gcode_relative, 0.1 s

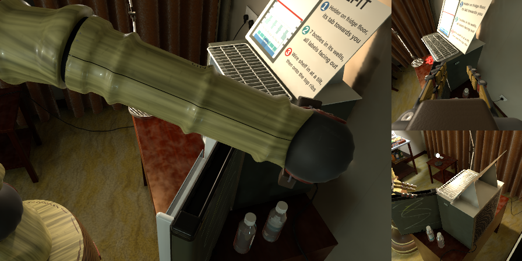R 610 -265 1382, 68 51 -53, 60 -80 0, 56. Base. Camera 158 -518 1780, 45 57 -69, 81 -59 5

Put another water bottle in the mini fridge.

G91 G1 X-0.4 Y0.1 Z0.2
M100 (base) -4.4 -19.2 -0.1
